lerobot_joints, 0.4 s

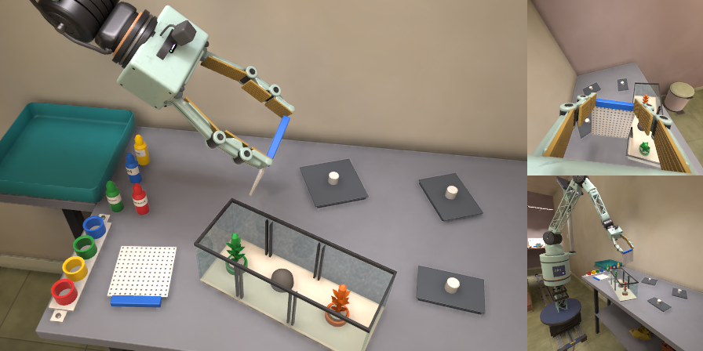R joints -42 30 123 66 -37 -11, 755 405 1110, 80 -2 -61, -23 -93 -28, 93. Torso joints 147. Base. Camera 830 -215 1653, -9 69 -72, 99 13 0
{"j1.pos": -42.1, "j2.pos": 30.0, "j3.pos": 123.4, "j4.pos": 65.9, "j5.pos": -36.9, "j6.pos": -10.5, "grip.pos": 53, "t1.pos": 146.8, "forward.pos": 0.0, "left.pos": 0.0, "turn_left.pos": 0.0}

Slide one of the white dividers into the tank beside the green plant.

{"j1.pos": -46.8, "j2.pos": 34.0, "j3.pos": 126.8, "j4.pos": 74.2, "j5.pos": -57.7, "j6.pos": -14.4, "grip.pos": 48, "t1.pos": 146.8, "forward.pos": 0.1, "left.pos": 0.0, "turn_left.pos": 0.0}
